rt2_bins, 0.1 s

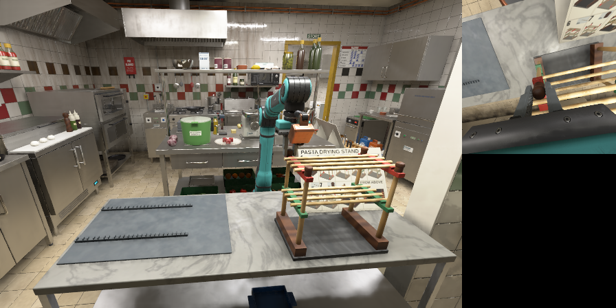R 572 -245 329, 0 0 -100, 33 94 0, 24. Base. Camera 1146 -753 589, -85 40 -34, 42 91 0

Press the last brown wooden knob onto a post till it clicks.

0 128 128 130 128 128 128 217 128 128 128
